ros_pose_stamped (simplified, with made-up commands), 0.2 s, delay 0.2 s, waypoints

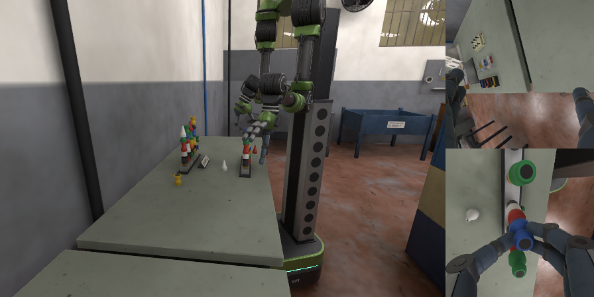R 303 102 213, -14 5 -99, -97 18 15, 12, tips 0 -13 144, 12 16 146, -12 15 146. L 405 524 242, 52 49 -70, -51 -47 -72, 126, tips 0 75 145, 12 -74 147, -12 -74 147. Base. Camera 661 1187 462, -20 -93 -29, -98 21 0
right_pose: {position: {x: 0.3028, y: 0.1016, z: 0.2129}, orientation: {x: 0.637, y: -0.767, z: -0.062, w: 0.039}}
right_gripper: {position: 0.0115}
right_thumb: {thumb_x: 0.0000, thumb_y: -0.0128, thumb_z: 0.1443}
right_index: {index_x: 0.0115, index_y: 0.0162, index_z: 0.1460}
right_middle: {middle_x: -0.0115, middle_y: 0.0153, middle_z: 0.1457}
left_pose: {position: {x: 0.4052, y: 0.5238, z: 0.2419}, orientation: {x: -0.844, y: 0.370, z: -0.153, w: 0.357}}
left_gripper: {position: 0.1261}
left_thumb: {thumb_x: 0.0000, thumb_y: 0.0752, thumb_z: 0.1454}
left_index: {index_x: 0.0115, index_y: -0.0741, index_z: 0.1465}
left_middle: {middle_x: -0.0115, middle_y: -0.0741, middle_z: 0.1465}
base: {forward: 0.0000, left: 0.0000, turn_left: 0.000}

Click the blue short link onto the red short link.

right_pose: {position: {x: 0.3028, y: 0.1016, z: 0.1929}, orientation: {x: 0.637, y: -0.767, z: -0.062, w: 0.039}}
right_gripper: {position: 0.0003}
right_thumb: {thumb_x: 0.0000, thumb_y: 0.0091, thumb_z: 0.1333}
right_index: {index_x: 0.0115, index_y: -0.0026, index_z: 0.1379}
right_middle: {middle_x: -0.0115, middle_y: -0.0025, middle_z: 0.1387}
left_pose: {position: {x: 0.4049, y: 0.5233, z: 0.2423}, orientation: {x: -0.843, y: 0.372, z: -0.154, w: 0.356}}
